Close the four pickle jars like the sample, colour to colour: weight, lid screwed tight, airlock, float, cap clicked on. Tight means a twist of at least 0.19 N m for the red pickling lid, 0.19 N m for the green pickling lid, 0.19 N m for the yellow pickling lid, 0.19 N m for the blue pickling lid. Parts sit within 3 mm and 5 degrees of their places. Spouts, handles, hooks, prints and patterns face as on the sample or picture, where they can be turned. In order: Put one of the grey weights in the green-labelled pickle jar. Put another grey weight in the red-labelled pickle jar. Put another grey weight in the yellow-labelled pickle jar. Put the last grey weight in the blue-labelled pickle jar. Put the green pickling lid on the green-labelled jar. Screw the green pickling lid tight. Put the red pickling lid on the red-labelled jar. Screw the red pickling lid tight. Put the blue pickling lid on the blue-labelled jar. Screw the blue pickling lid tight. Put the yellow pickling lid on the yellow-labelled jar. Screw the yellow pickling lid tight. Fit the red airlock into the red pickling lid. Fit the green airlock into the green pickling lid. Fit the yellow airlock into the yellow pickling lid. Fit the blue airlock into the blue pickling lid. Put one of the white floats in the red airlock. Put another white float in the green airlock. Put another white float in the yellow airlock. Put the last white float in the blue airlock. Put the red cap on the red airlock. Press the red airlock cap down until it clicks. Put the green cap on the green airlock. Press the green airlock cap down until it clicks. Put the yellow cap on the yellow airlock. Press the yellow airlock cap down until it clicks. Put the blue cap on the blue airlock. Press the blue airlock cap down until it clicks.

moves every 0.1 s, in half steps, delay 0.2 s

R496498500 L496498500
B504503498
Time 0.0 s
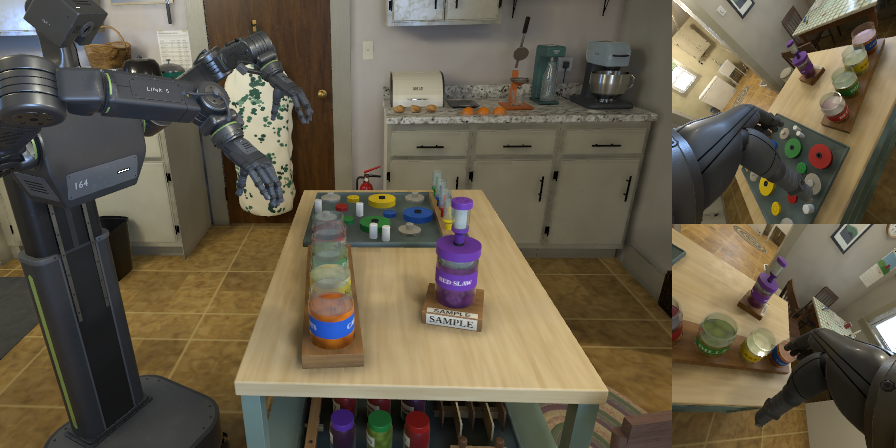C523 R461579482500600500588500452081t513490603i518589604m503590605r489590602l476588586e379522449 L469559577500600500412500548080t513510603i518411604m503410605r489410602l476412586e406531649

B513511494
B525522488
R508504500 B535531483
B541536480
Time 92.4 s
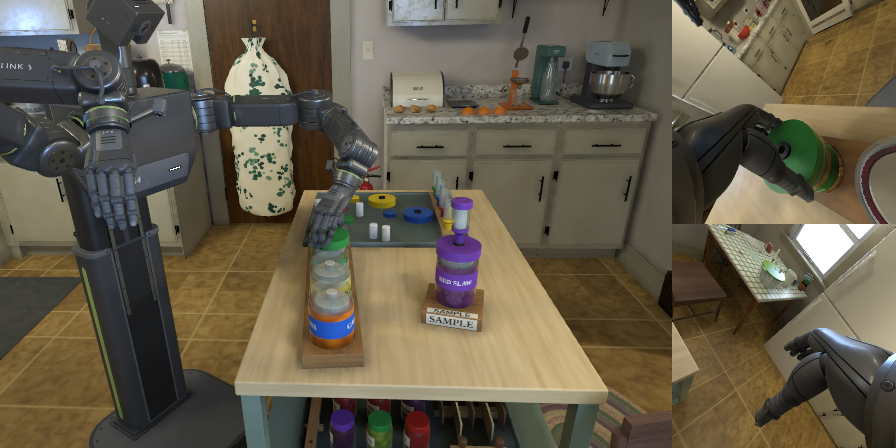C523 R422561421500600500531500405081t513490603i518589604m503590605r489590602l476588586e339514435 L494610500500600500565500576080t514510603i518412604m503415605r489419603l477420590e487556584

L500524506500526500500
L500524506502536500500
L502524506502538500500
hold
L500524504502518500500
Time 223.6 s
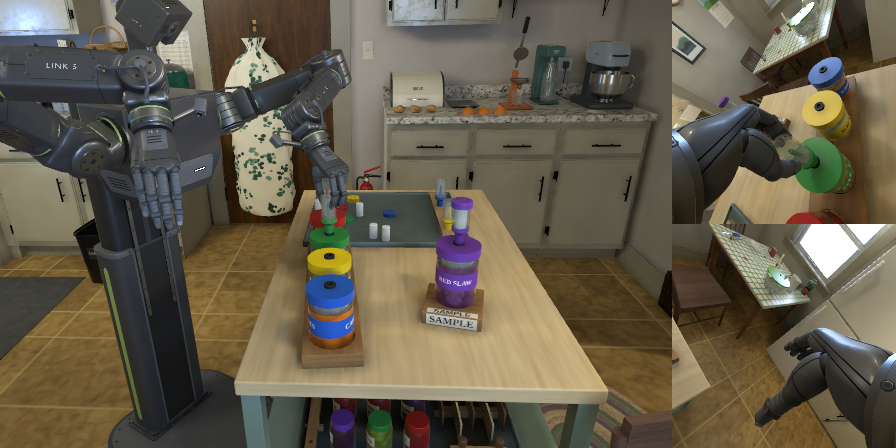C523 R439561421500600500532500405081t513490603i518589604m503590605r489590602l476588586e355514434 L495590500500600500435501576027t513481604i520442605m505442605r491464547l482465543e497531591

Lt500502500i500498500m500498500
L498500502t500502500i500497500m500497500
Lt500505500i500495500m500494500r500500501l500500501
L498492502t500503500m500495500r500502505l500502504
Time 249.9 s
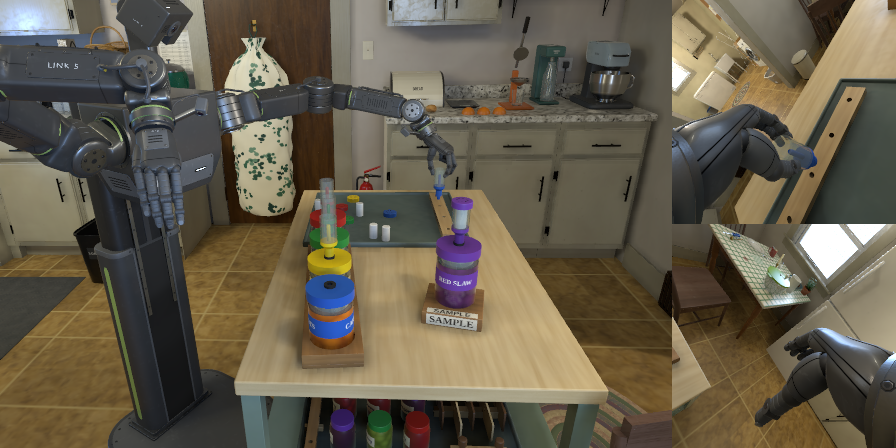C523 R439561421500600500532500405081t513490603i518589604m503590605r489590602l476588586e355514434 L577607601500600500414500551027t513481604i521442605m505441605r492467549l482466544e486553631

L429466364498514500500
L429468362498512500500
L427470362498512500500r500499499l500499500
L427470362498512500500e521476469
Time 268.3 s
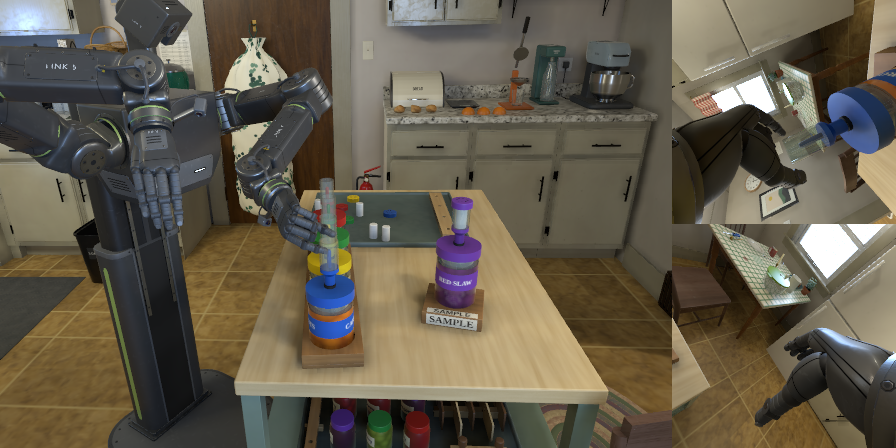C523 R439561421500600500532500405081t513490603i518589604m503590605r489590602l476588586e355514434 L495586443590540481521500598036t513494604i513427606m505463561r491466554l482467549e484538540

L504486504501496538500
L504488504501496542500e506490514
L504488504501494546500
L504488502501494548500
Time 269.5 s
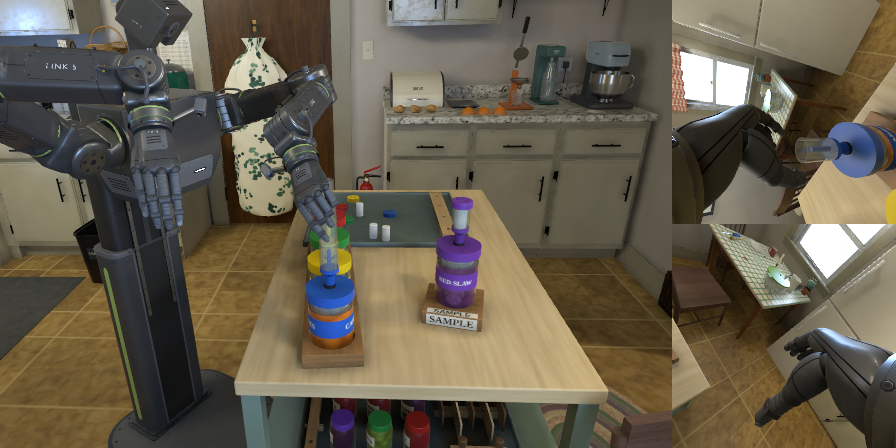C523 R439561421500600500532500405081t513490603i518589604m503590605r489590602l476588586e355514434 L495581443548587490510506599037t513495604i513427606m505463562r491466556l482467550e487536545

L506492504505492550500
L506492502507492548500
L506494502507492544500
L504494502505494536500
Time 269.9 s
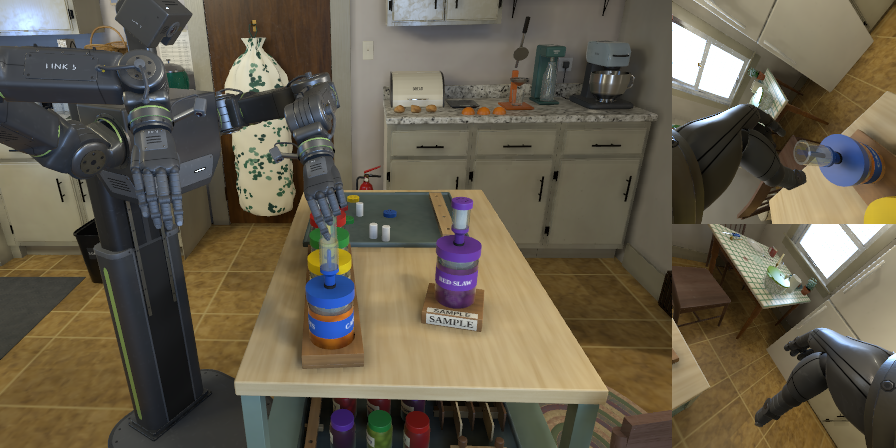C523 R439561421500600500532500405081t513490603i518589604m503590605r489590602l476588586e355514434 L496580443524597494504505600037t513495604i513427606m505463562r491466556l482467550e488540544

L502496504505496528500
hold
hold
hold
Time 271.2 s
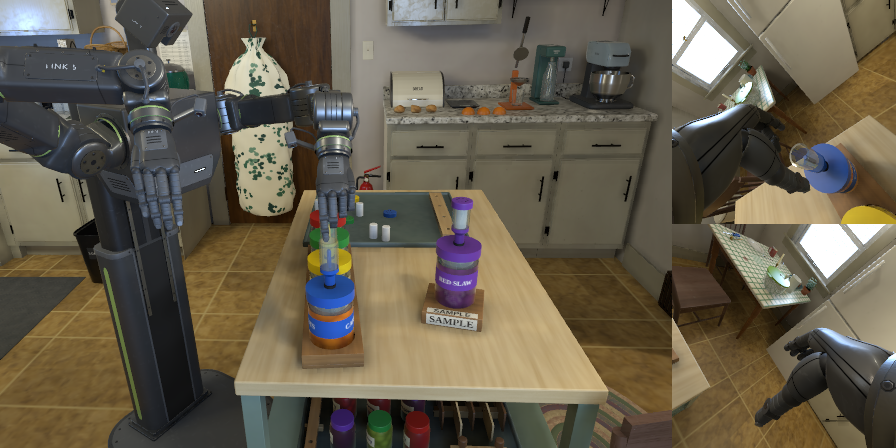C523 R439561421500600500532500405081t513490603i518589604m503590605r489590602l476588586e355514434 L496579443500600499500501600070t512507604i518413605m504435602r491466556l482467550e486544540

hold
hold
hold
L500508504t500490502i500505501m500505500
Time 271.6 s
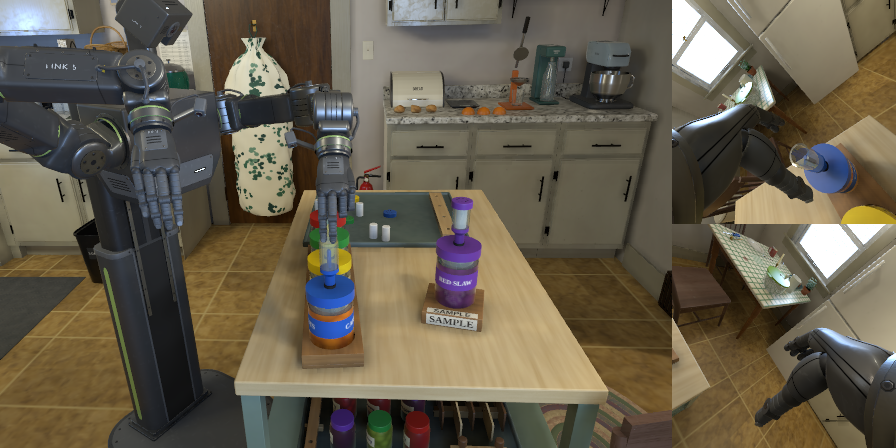C523 R439561421500600500532500405081t513490603i518589604m503590605r489590602l476588586e355514434 L496579443500600499500501600080t512511603i520411604m505411606r491466556l482467550e486544540

L500518504e500504498
L500520502500498500500t500491501i500505501
L498516502502498500500t500495500i500505500m500504500
Lt500497500i500505500m500504500
Lt500496500i500504500m500504500
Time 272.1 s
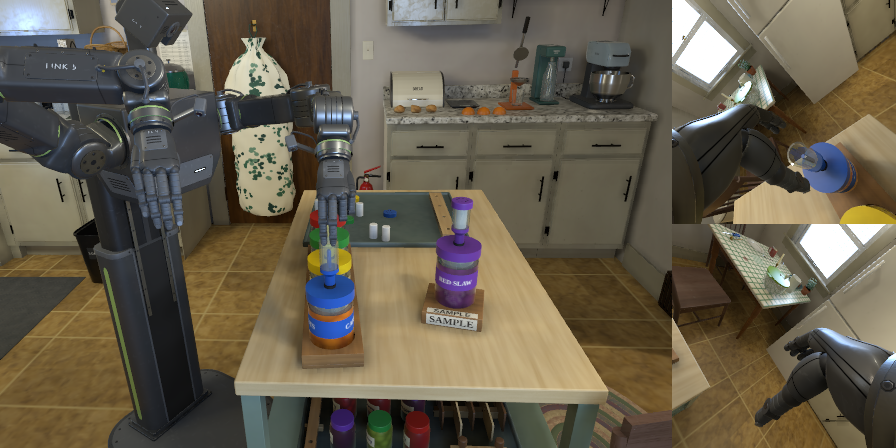C523 R439561421500600500532500405081t513490603i518589604m503590605r489590602l476588586e355514434 L496581443500600499499501600073t513502605i520416605m505415605r491466556l482467550e486545541

Lt500496500i500504500m500505500
L500498504t500496500i500504500m500505500
Lt500496500i500504500m500505500
Lt500496500i500504500m500505500
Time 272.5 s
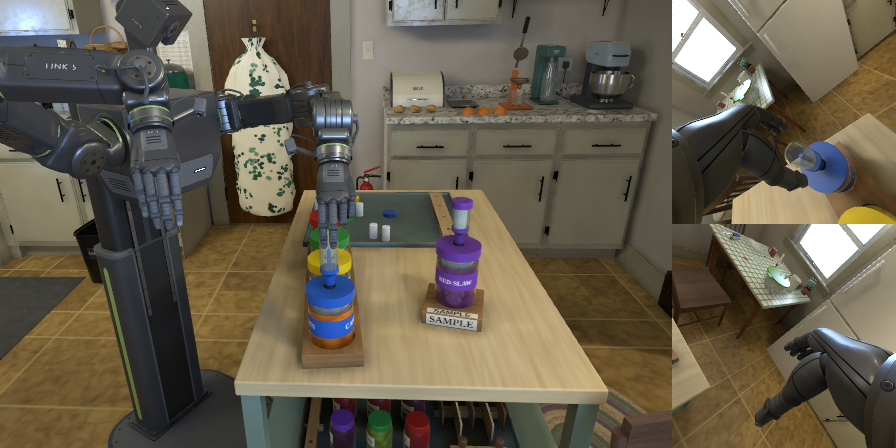C523 R439561421500600500532500405081t513490603i518589604m503590605r489590602l476588586e355514434 L496583443500600500499500600064t513497605i520422606m505420605r491466556l482467550e486545540

Lt500496500i500504500m500505500
Lt500496500i500504500m501505500
Lt500496500i500504500m501505500
Li500505500m500505500
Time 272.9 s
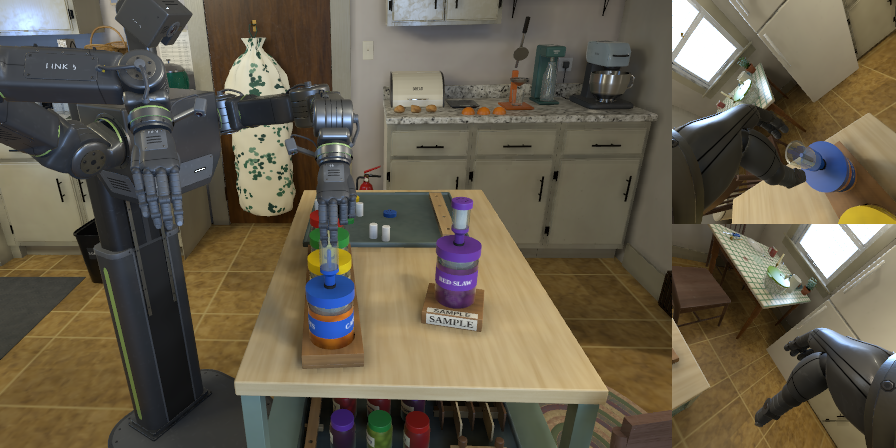C523 R439561421500600500532500405081t513490603i518589604m503590605r489590602l476588586e355514434 L496583443500600500499500600053t513493605i520427605m505426605r491466556l482467550e486545540

Lt500496500i500505500m500505500
Lt500496500i500505500m500505500
Li500505500m500505500
Lt500496500i500505500m500506500
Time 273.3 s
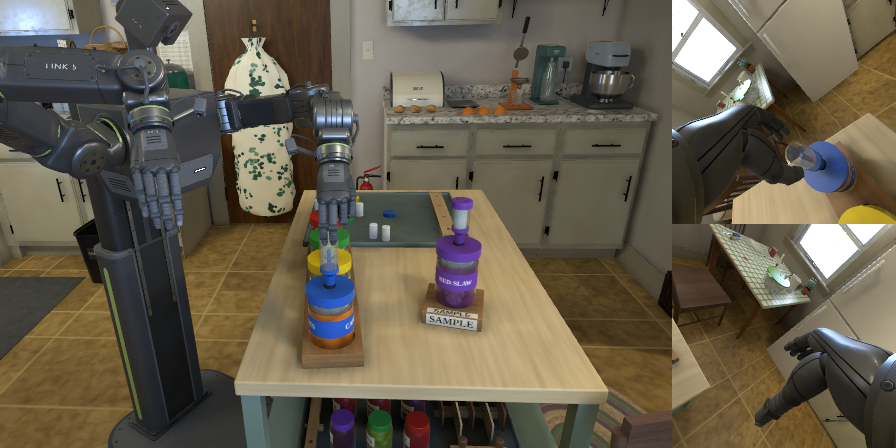C523 R439561421500600500532500405081t513490603i518589604m503590605r489590602l476588586e355514434 L496583443500600500499500600044t513489605i520432605m505432606r491466556l482467550e486545540

Lt500496500i500505500m500505500
Lt500496500i500506500m500506500
Lt500495500i500506500m500506500
Lt500495500i500506500m500506500
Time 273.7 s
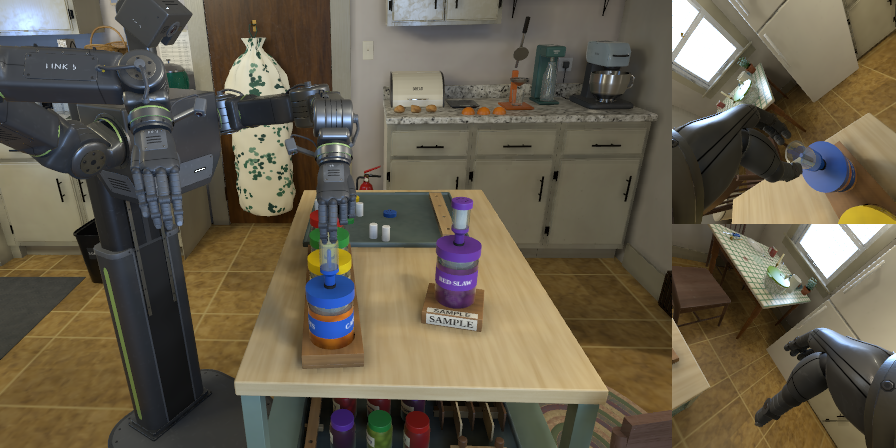C523 R439561421500600500532500405081t513490603i518589604m503590605r489590602l476588586e355514434 L496583443500600500499500600033t513484605i520438605m505439606r491466556l482467550e486545540

Lt500495500i500506500m500506500
Lt500495500i500506500m500506500
Lt500495500i500506500m500506500
Lt500495500i500506500m500506500
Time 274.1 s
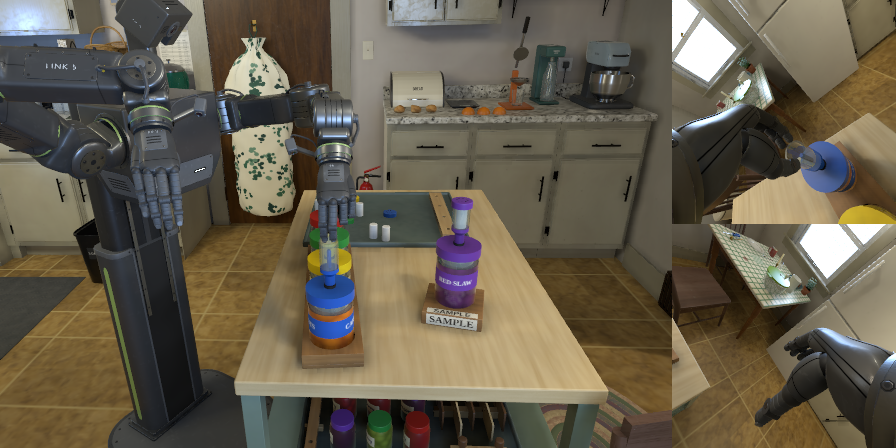C523 R439561421500600500532500405081t513490603i518589604m503590605r489590602l476588586e355514434 L496583443500600500499500600020t513479605i520445606m505446606r491466556l482467550e486545540

Lt500494500i500506500m500506500
Lt500494500i500506500m500506500
Lt500494500i500506500m500505500
Lt500494499m500503499
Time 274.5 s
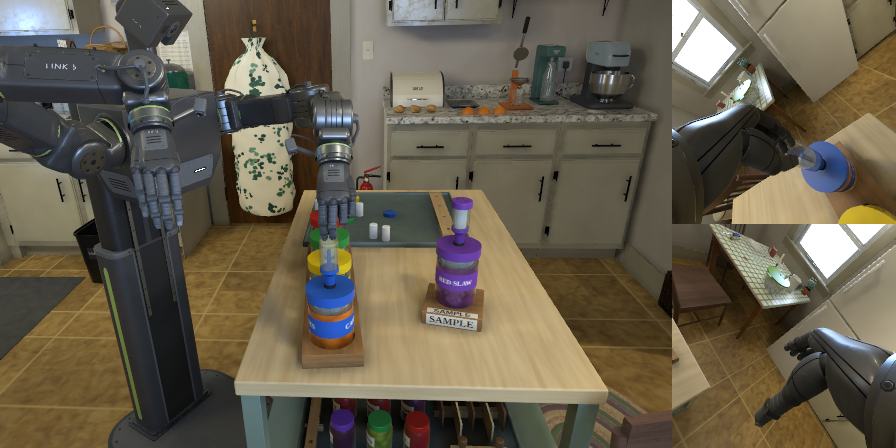C523 R439561421500600500532500405081t513490603i518589604m503590605r489590602l476588586e355514434 L496583443500600500499500600007t513473605i520453606m505453606r491466556l482467550e486545540

Lt500494499
Lt500496499i499502499m500502499
L498504504t501493497i499503498m499504498r500500498l500500499
L498512504t500496498i499502499m500503499l501500498
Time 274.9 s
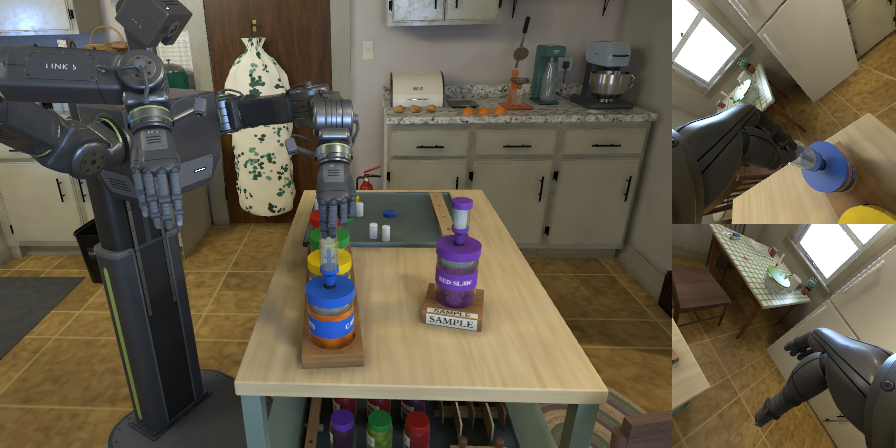C523 R439561421500600500532500405081t513490603i518589604m503590605r489590602l476588586e355514434 L496583443500600500499500600000t513467605i520459605m505458605r491466556l482467550e486545540

L498522504m500502499r500500497
L498528504l501500498
L500528504t501495499r500500498
L498526504r500499498l500499499
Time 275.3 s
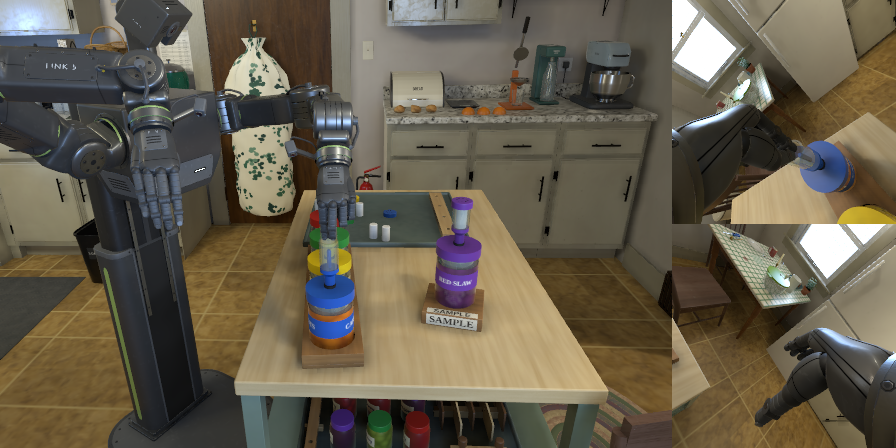C523 R439561421500600500532500405081t513490603i518589604m503590605r489590602l476588586e355514434 L496584443500600500499500600000t512467604i519461604m505459605r491466554l482467549e486546540

L500526504t502491497i500502499m499502499l500499499
L500532504t502486495i499504498m499504498r500499498l500500498
L502532504r500500498l500500498
Lr500500498
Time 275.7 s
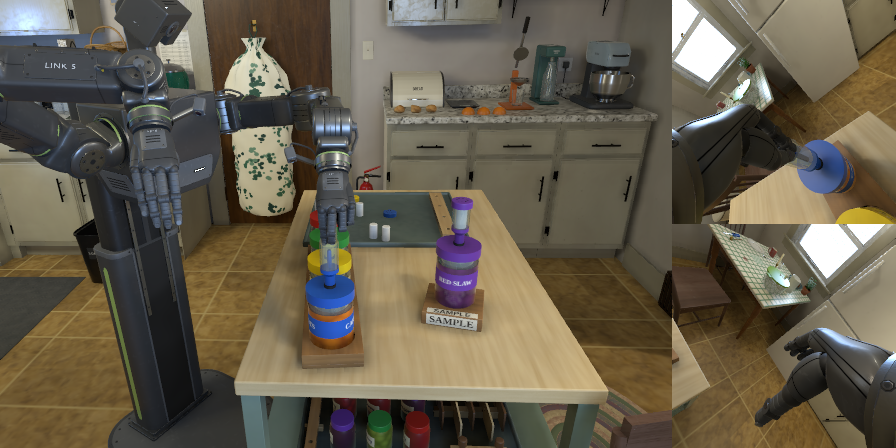C523 R438561421500600500532500405081t513490603i518589604m503590605r489590602l476588586e355514434 L495586443500600499499501600000t512467604i519461604m505461604r492466551l482467547e487547540

L504524506r500499498l500499498
L504518506r500499498
L504510506
L504502506r500499499l500499499
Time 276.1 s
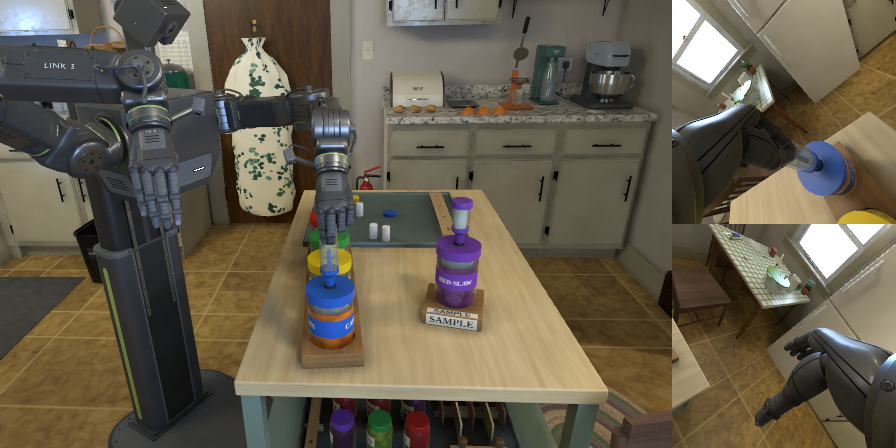C523 R438561421500600500532500405081t513490603i518589604m503590605r489590602l476588586e355514434 L495587443501600498499502600000t512466604i519462604m505462603r492466549l482466545e487548540

L504498506r500499499
L502496506t502490497i500501500m500502500r500499498l500499499
L502496504t501496499i501498501m501499501r500500499
L500496504t501497499r500500501l501501501
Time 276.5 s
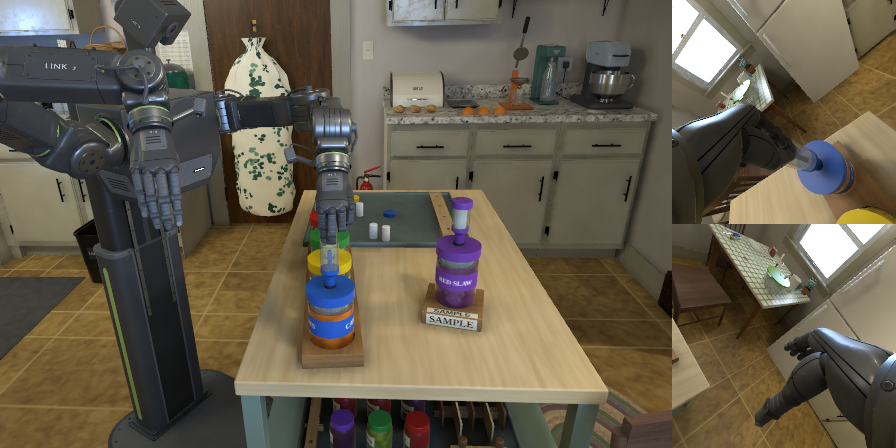C523 R439561421500600500532500405081t513490603i518589604m503590605r489590602l476588586e355514434 L495586443500600499499501600000t512466604i519462604m505461604r492464548l482465543e487548540

Lm500500499r500501503l501501502
Lt501492497i499503499m499502499
Lt501491497m499503498r500500501
Lt501492498m500503499r500500499l500500499
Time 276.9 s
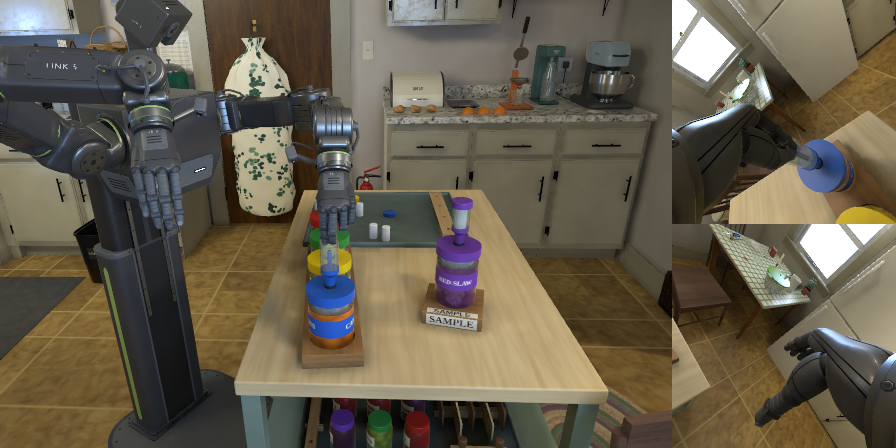C523 R439561421500600500532500405081t513490603i518589604m503590605r489590602l476588586e355514434 L496586443500600500499500600000t512466604i520459605m505460605r492464548l482466544e486547540

L500496504t501491497i498504498r500499498
L500482504t501490496m500504498l500499499
L500464510
L509454540t501497498i500499500m500498499r500501501l500500501
L520454576t500510501i502486502m501486501r500501504l501502503e538470569
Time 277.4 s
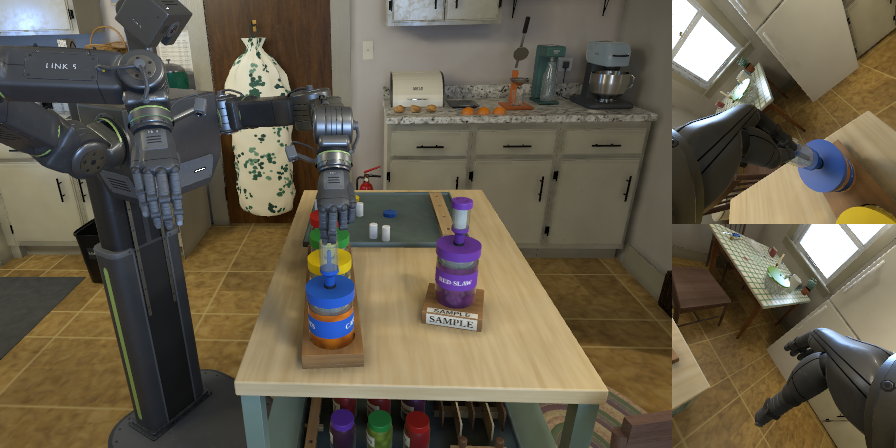C523 R439561421500600500532500405081t513490603i518589604m503590605r489590602l476588586e355514434 L496585443500600500499500600000t513464604i519459605m505460605r492464548l482465543e486547540

L533470611t500519501i502482501m501482501r500502507l500501504
L539490633t500519501i500482500m500481501l500501503
L541508645i499489499
L542520647r500500502l500501503e545512641
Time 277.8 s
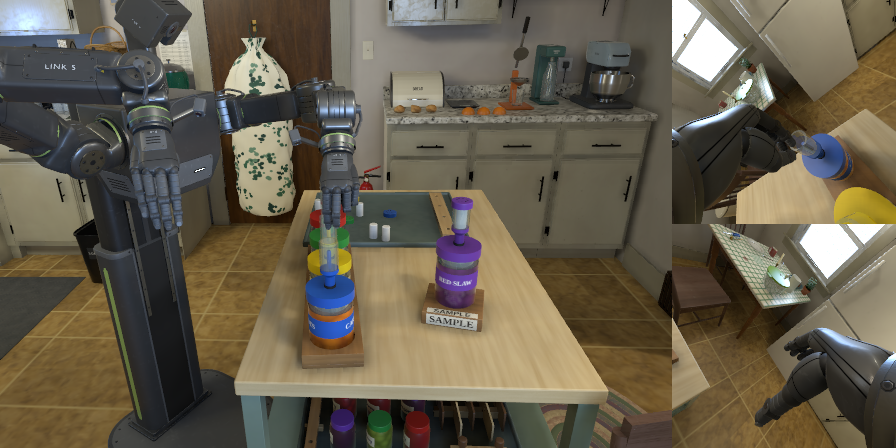C523 R439561420500600501532500405081t513490603i518589604m503590605r489590602l476588586e355514434 L498579451500600500499500600010t513472604i521449606m506449605r492465551l482466546e491543548

L542528649l500500501e535516641
L542532649l500500502e525522637
L542534649e515524636
L544534649
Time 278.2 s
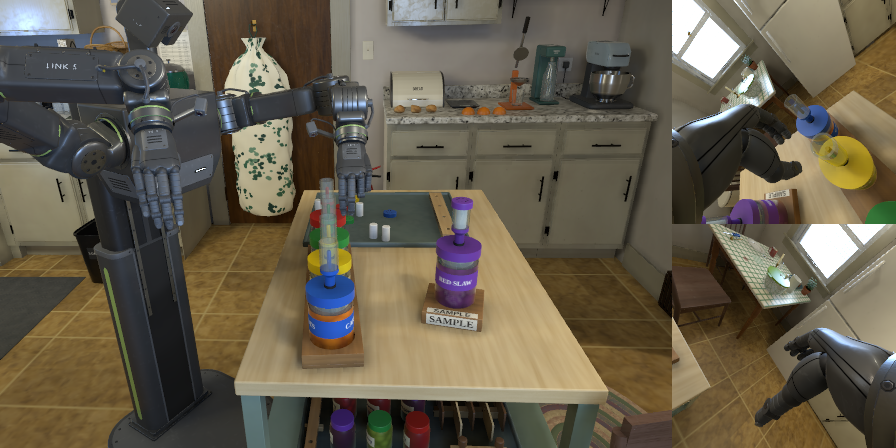C523 R439561421500600500532500405081t513490603i518589604m503590605r489590602l476588586e355514434 L505581472500600499498501600033t513484604i520438606m506437605r492466555l482467549e499544570

L544534649
L544534649
L544534649
L544534649e471522621
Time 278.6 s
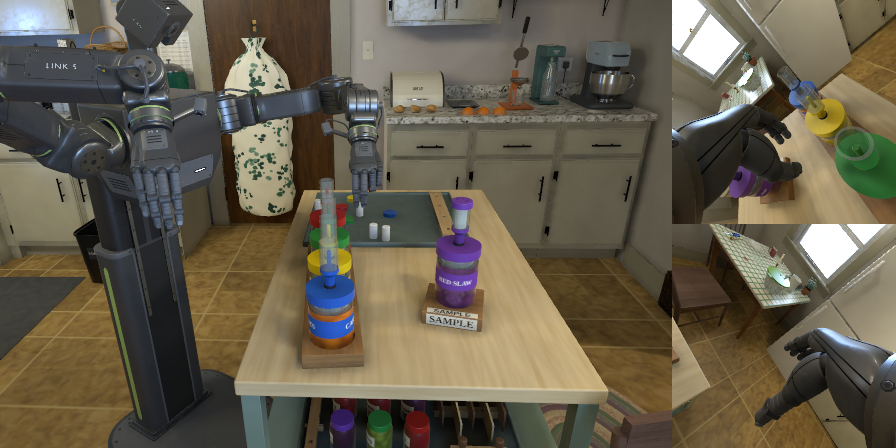C523 R439561421500600500532500405081t513490603i518589604m503590605r489590602l476588586e355514434 L513587497500600499499501600034t513484604i520438606m506437605r492466556l482467550e501549596

L542534649
L542534647
L542534647
L541538645
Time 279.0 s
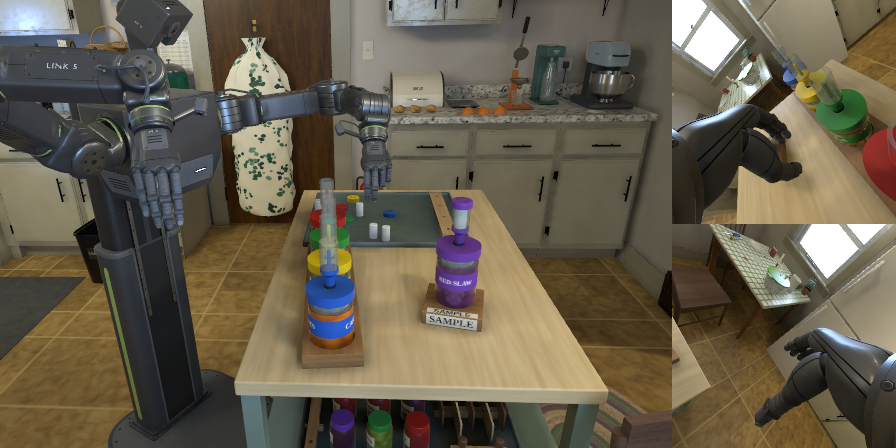C523 R439561421500600500532500405081t513490603i518589604m503590605r489590602l476588586e355514434 L519591516500600499499501600034t513484604i520438606m506437605r492466556l482467550e497552610

L541546641
L539558635
L535576623
L533594609
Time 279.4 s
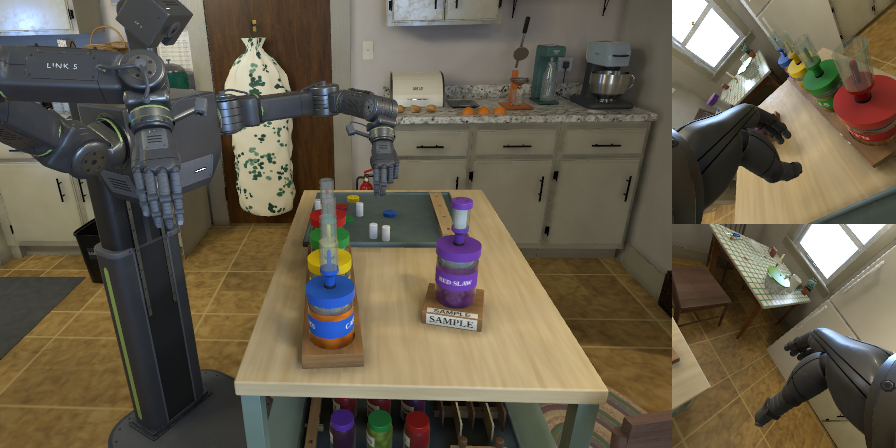C523 R439561421500600500532500405081t513490603i518589604m503590605r489590602l476588586e355514434 L526597538500600499499501600034t513484604i520438606m506437605r492466556l482467550e491556625

L524610585
L517616560
L509604536
L502582518e504514494
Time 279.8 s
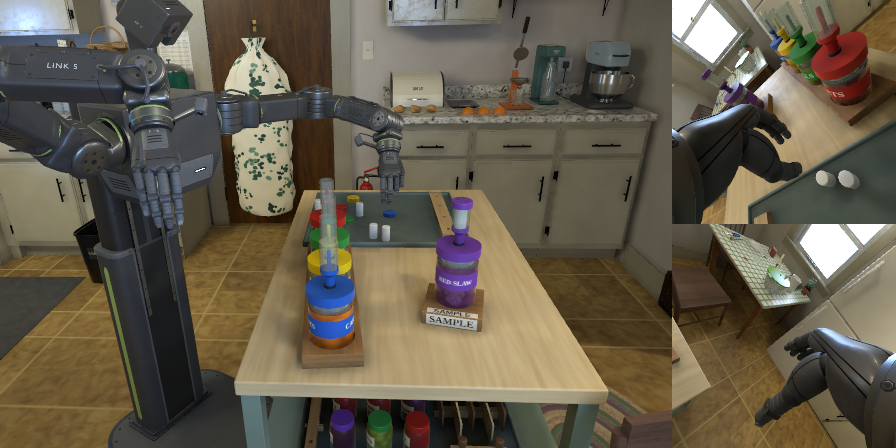C523 R439561421500600500532500405081t513490603i518589604m503590605r489590602l476588586e355514434 L532610555500600499499501600034t513484604i520438606m506437605r492466556l482467550e485559633

L498550508e504508494
L498526502e504498496
Le504498496
L498502500
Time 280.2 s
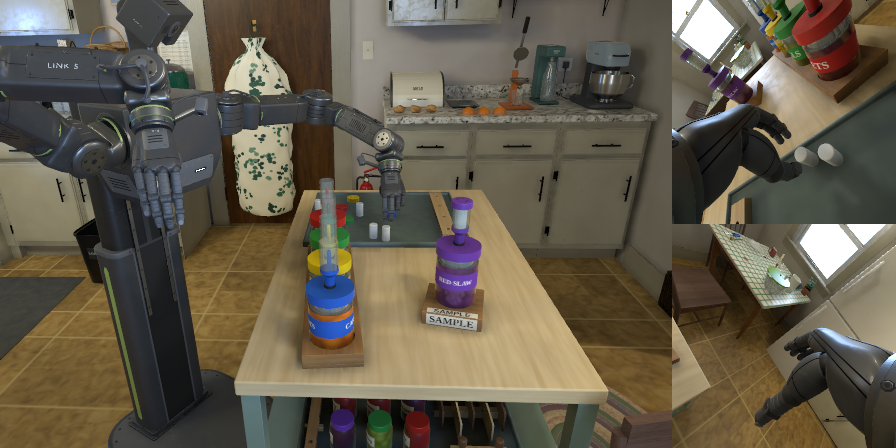C523 R439561421500600500532500405081t513490603i518589604m503590605r489590602l476588586e355514434 L533624559499600499499501600034t513484604i520438606m506437605r492466556l482467550e485562633

hold
hold
hold
Re504488498 L496506498e504492494
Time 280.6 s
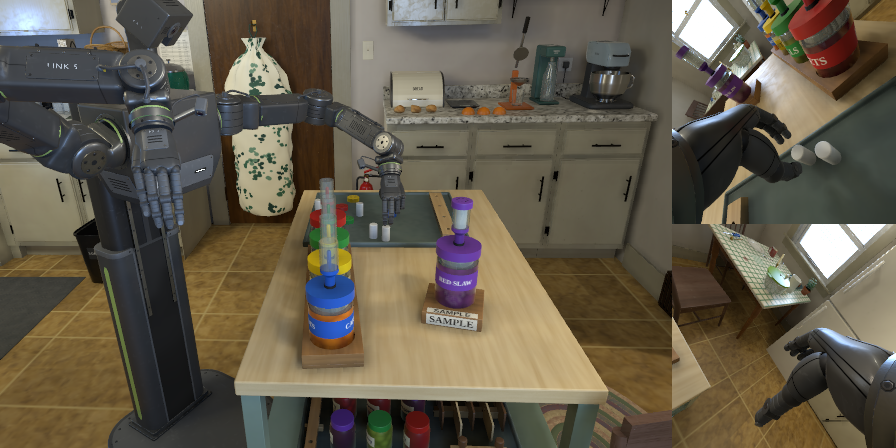C523 R439561421500600500532500405081t513490603i518589604m503590605r489590602l476588586e355515434 L533626559500600500499500600034t513484604i520438606m506437605r492466556l482467550e485562633

L496514498
L496522498
L496526498t500497500i500503500m500503500
L498526498t500495500i500506500m500505500
L498526500m500505500
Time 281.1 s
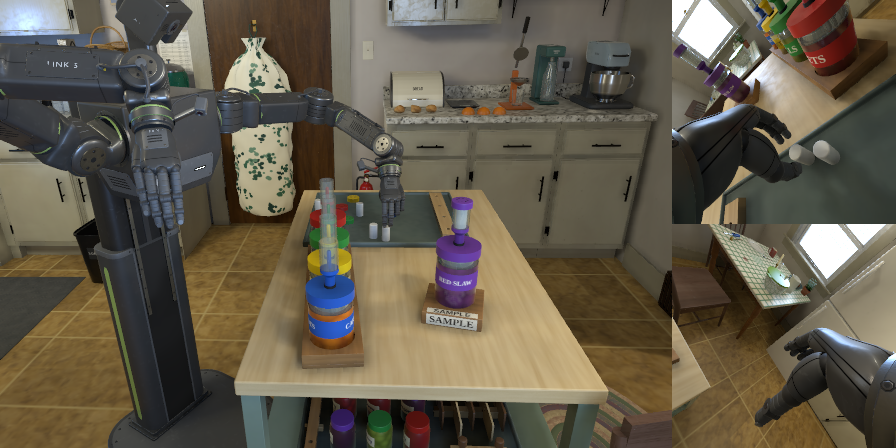C523 R439561421500600500532500405081t513490603i518589604m503590605r489590602l476588586e355513434 L533627559500600500499500600034t513484604i520438606m506437605r492466556l482467550e485561632

L498518500t500496500i500506500m500505500
Lt500496500i500506500m500505500
Lt500496500i500506500m500505500
Lt500496500i500506500m500505500
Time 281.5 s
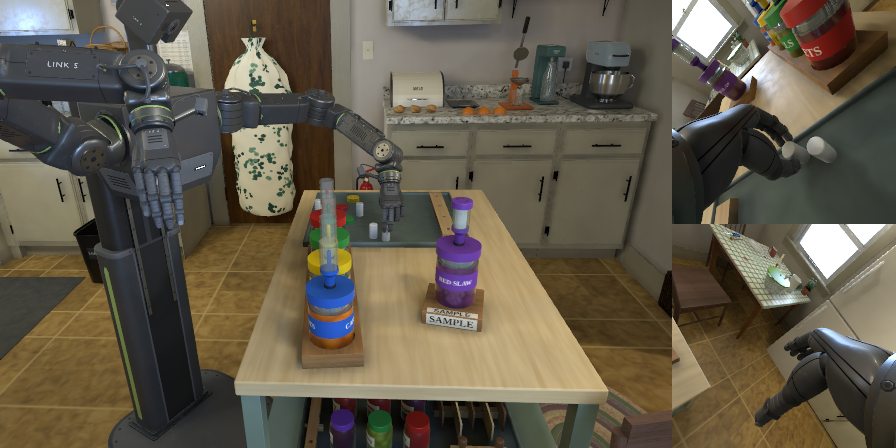C523 R439561421500600500532500405081t513490603i518589604m503590605r489590602l476588586e355513434 L533631559500600500499500600024t513479604i520444606m505442605r492466556l482467550e486562631

Lt500501500i500501500m500505500
Li500500499m500503500
Lt500494499i499504499m500502499
Lt501487497i499507498m500502498r500500498l501500498
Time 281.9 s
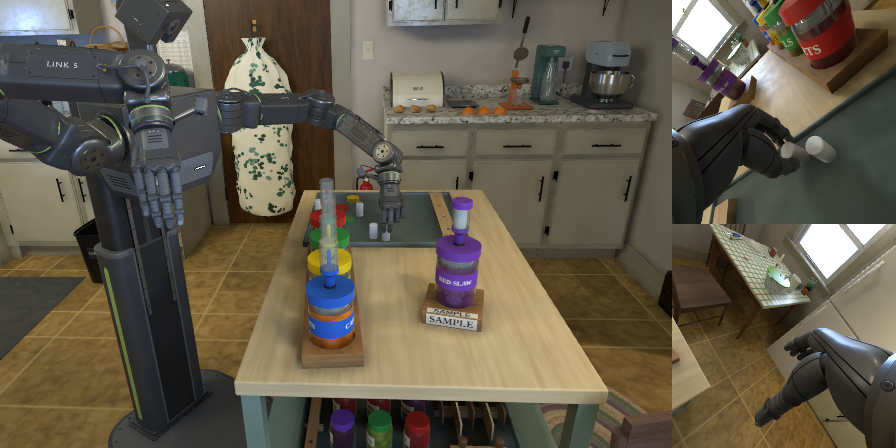C523 R439561421500600500532500405081t513490603i518589604m503590605r489590602l476588586e355513434 L533632559500600500499500600018t513478605i520448606m506448606r492466556l482467550e486562631

Lt501488497
Lm500503498r500500497
Lm499504499l500500498
L496500498i499507498r500500498
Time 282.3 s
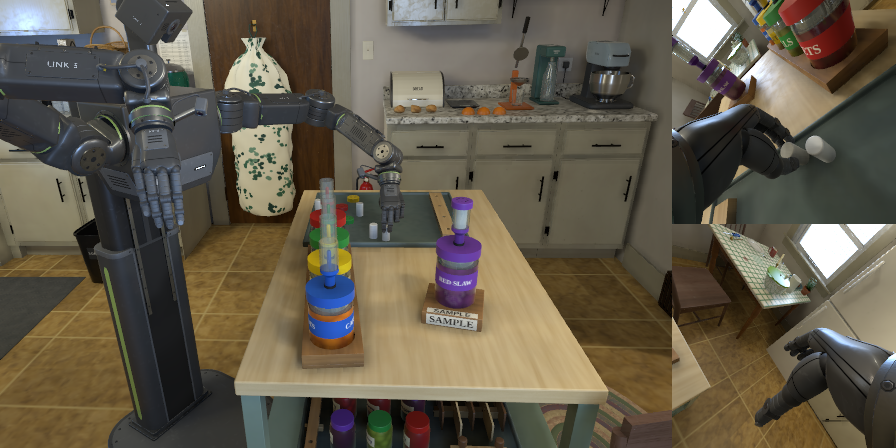C523 R439561421500600500532500405081t513490603i518589604m503590605r489590602l476588586e355513434 L533632559500600500499500600016t512477604i520449606m506448605r492466554l482467548e486562631

Lr500500498l500500498
Lm500504498r500500498l500500498
Lt502490498r500500498
Lt502489498i498507498r499500498l500499498
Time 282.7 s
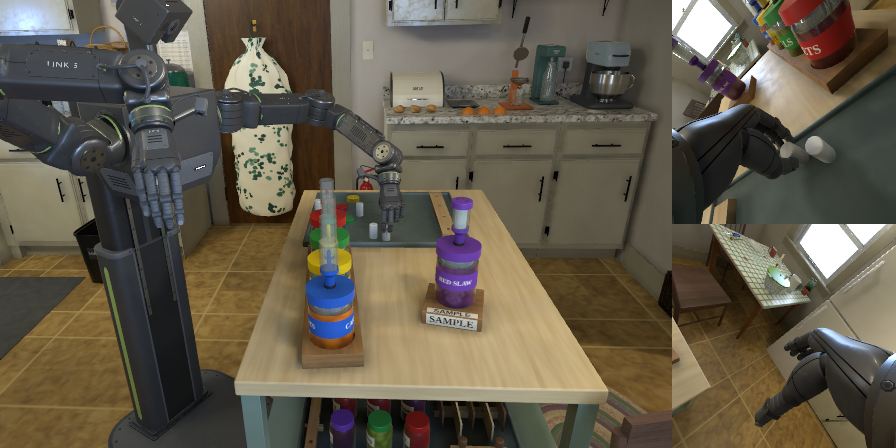C523 R439561421500600500532500405081t513490603i518589604m503590605r489590602l476588586e355513434 L533632559500600500499500600015t512477604i521449606m505448605r492466552l482467546e486562631

Lr499500498
Lt502488497r500499498
L498488500m500504499l500499499
L498472500r500499499
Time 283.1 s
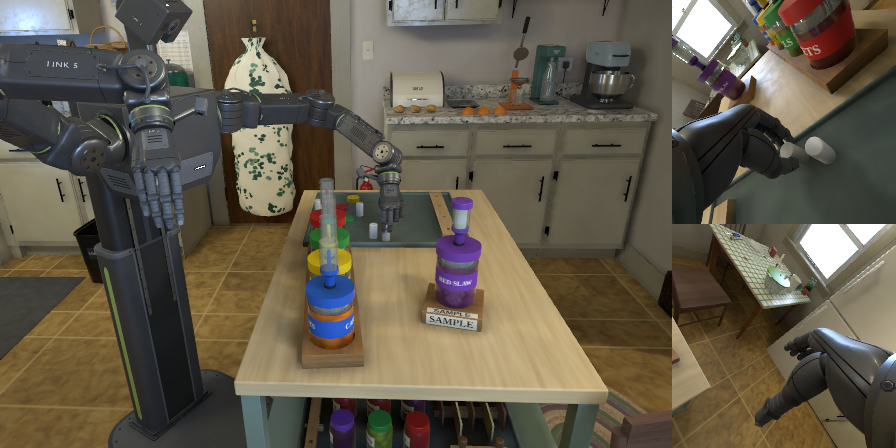C523 R439561421500600500532500405081t513490603i518589604m503590605r489590602l476588586e355513434 L533632559500600500499500600015t512477605i520449606m505449605r492466549l482466544e486562631

L496442498i498508498l500499499
L492408494t503488497i498508497r500499499
L482380486m500505498r500499499
L472364481500498500500i499509497
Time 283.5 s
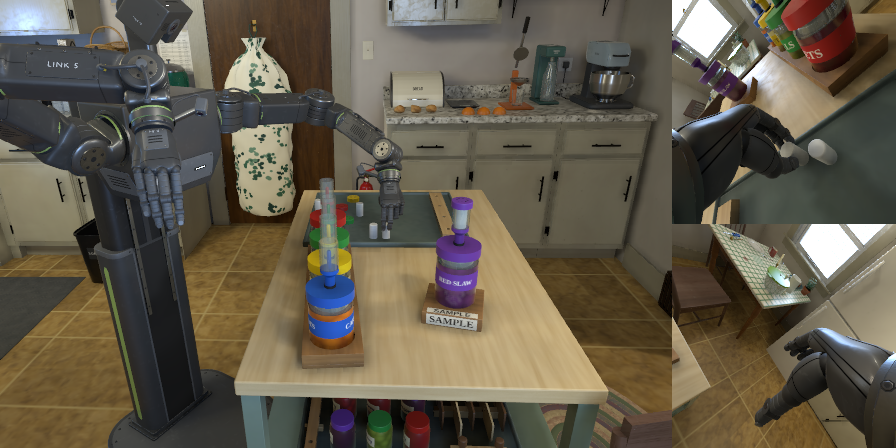C523 R439561421500600500532500405081t513490603i518589604m503590605r489590602l476588586e355513434 L533629559500600500499500600015t512477604i520449606m505448605r492465548l482465543e486561632

L459358471t502487496
L449360463
L439366453
L427374444e506470492
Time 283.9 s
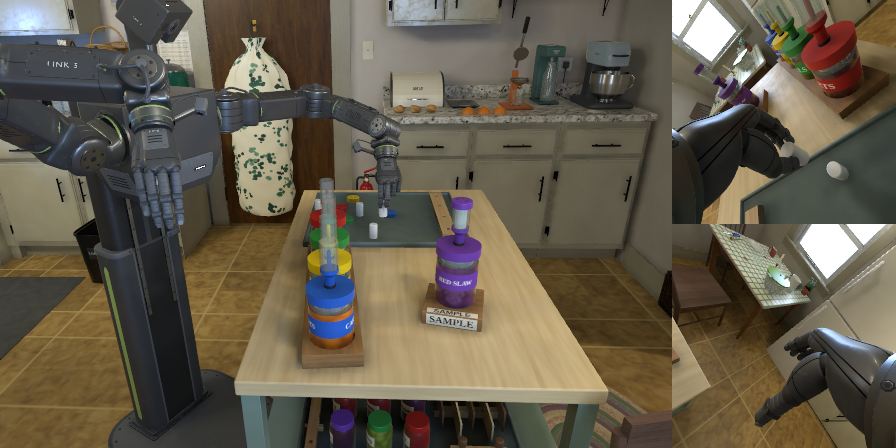C523 R439561421500600500532500405081t513490603i518589604m503590605r489590602l476588586e355513434 L530610556500600500498500600015t513477605i520449606m505449605r492464547l482465543e483557635

L418384438502500500500e512470484
L410392432e517468478
L404400428e521468471
L400406424
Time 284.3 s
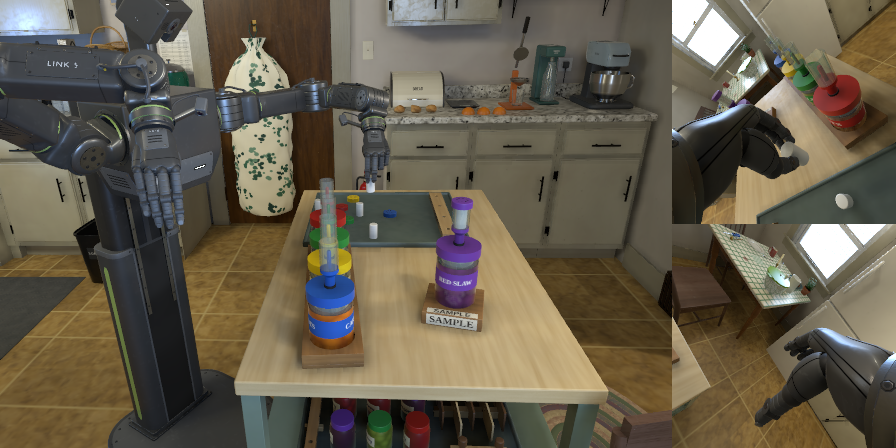C523 R439561421500600500532500405081t513490603i518589604m503590605r489590602l476588586e355513434 L520590548500600500498500600015t513477604i521449606m505449605r492464547l482465543e483553635

L398420422
L398438422
L412468436
L441502457
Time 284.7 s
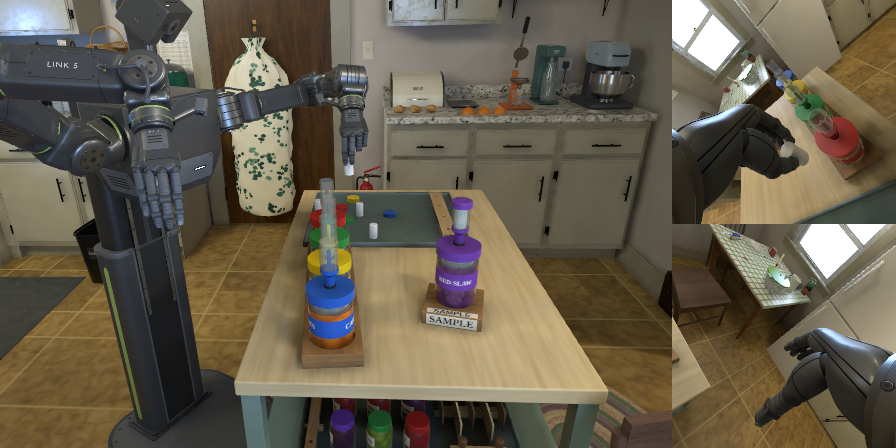C523 R439561421500600500532500405081t513490603i518589604m503590605r489590602l476588586e355513434 L504575536501600501498499600015t513477604i521449606m505449605r492464547l482465543e488547628

L467520479
L486522494
hold
L498506502498500500500
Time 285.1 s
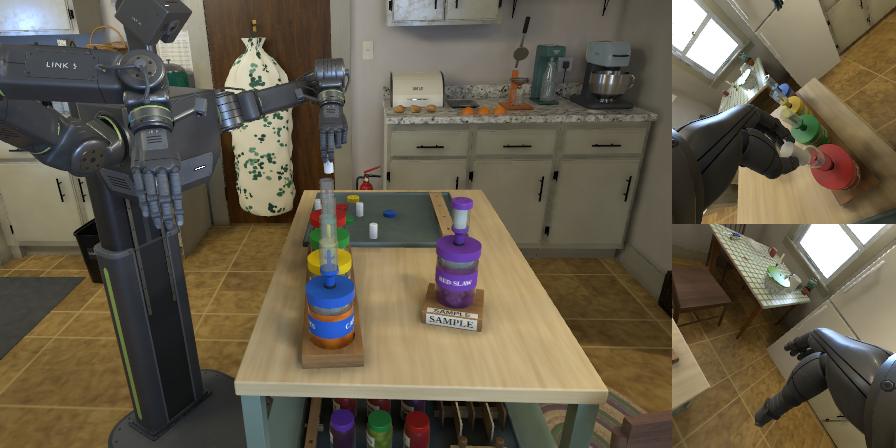C523 R439561421500600500532500405081t513490603i518589604m503590605r489590602l476588586e355513434 L495573529500600501498499600015t513477604i521449606m505449605r492464547l482465543e490546625

L498502500
L498500500
hold
L498500502498500500500
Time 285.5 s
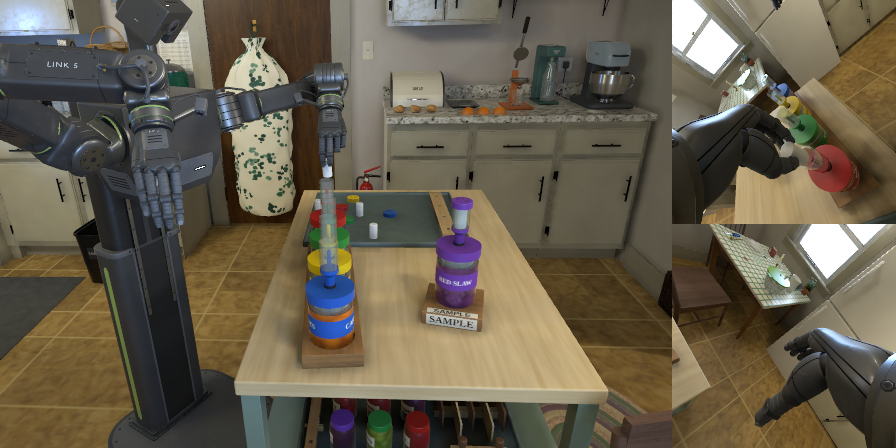C523 R439561421500600500532500405081t513490603i518589604m503590605r489590602l476588586e355513434 L494575529500600500498500600015t513477604i521449606m505449605r492464547l482465543e490547625

L498504502494500502500t502488497i498510496m500504498
L496510500492500504500
L496518500492500504500
L496526500494500504500
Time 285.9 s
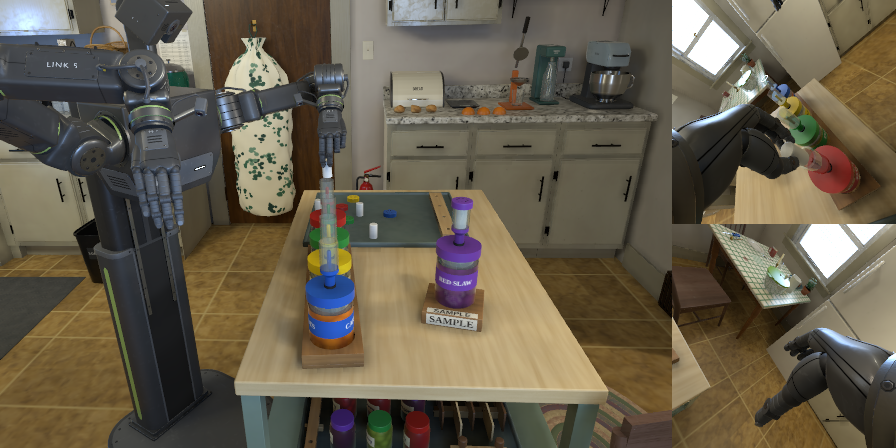C523 R439561421500600500532500405081t513490603i518589604m503590605r489590602l476588586e355513434 L494576529500600499498501600015t513477604i521450606m505449605r492464547l482465543e490547625

L496532500
L498536500
L498534500498500500500
L498528502
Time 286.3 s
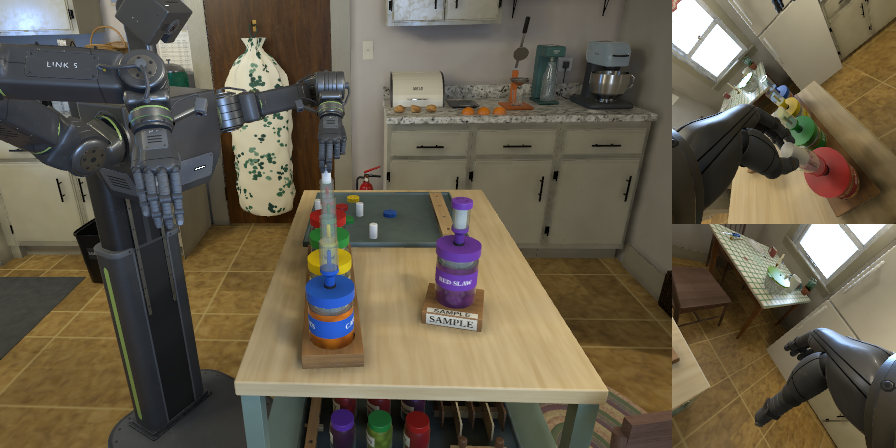C523 R439561421500600500532500405081t513490603i518589604m503590605r489590602l476588586e355513434 L494580528497600496498504600015t512477604i521450605m506449605r492464547l482465543e489549627

hold
L498508502
hold
hold
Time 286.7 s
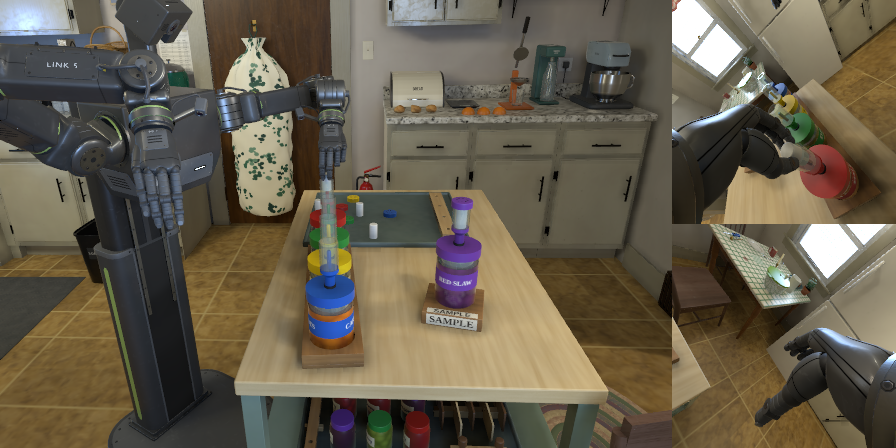C523 R439561421500600500532500405081t513490603i518589604m503590605r489590602l476588586e355513434 L494584528497600495498505600015t512477604i521450605m506449605r492464547l482465543e489550627

Lt504487497m500503499
hold
Lt502493499i499504499m500502500
L498498500500502500500t499500500i500501500m499500500
Lt499501500i500499500m500499500
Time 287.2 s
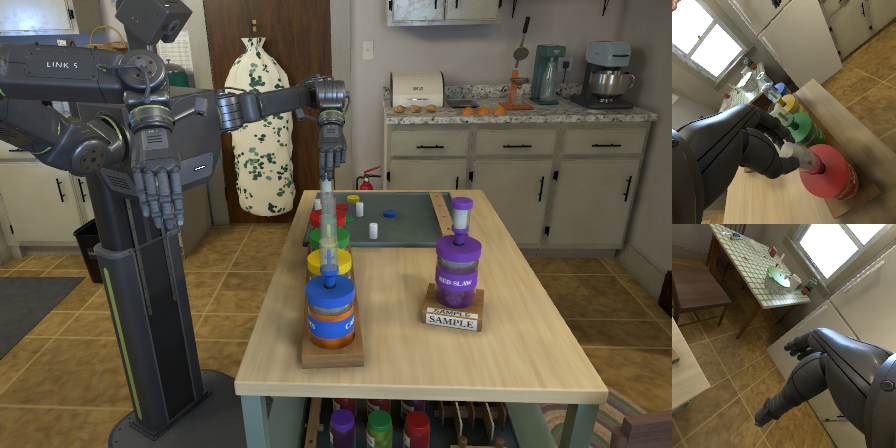C523 R439561421500600500532500405081t513490603i518589604m503590605r489590602l476588586e355513434 L494584528497600495498505600015t513477605i521450605m506449605r492464547l482465543e489551627

Lt500502500i500499500m500498500
L498500502500502500500t500502500i500498500m500498500
Lt500502500i500497500m500497500
Lt500507500i500489500m500491500r500500502l500502502
